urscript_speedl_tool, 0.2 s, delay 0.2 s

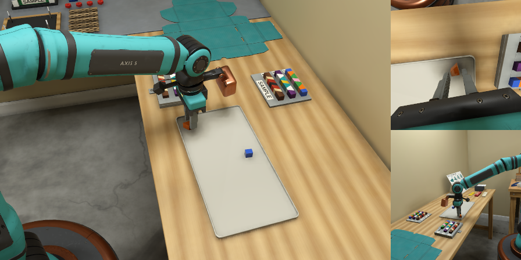R -15 725 725, 0 100 0, -38 0 93, 29. Camera 758, 0 73 69, 100 0 0

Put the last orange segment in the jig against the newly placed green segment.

speedl(in_tool([0.000, 0.000, 0.000, 0.00, 0.00, 0.00]), a=5)
rq_move(188)
